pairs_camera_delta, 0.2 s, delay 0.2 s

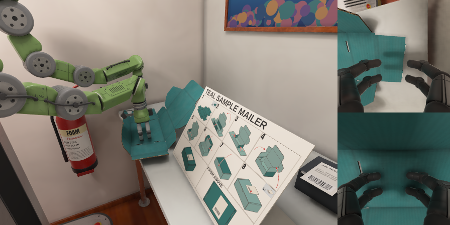R -114 112 938, 11 90 43, -20 -40 89, 49, tips 18 -32 132, 18 33 131, -18 32 131, -18 -32 132. L -163 -41 1182, 8 93 36, -18 -34 92, 50, tips 19 33 132, 18 -33 132, -18 -33 132, -18 33 132. Base. Camera 490, -7 -91 -42

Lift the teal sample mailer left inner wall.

R: position x=+0 y=+17 z=+4 rotation rx=-0.1 ry=+0.9 rz=-0.3 grip=+2 thumb thumb_x=+0 thumb_y=+0 thumb_z=+4 index index_x=+0 index_y=+2 index_z=+4 middle middle_x=+0 middle_y=+0 middle_z=+0 ring ring_x=+0 ring_y=+0 ring_z=+1 | L: position x=+4 y=+18 z=+14 rotation rx=-0.2 ry=-0.2 rz=+0.4 grip=-1 thumb thumb_x=+0 thumb_y=-1 thumb_z=-1 index index_x=+0 index_y=+0 index_z=+0 middle middle_x=+0 middle_y=+0 middle_z=+0 ring ring_x=+0 ring_y=+0 ring_z=+0 | base forward=+0 left=+0 turn_left=+0.0
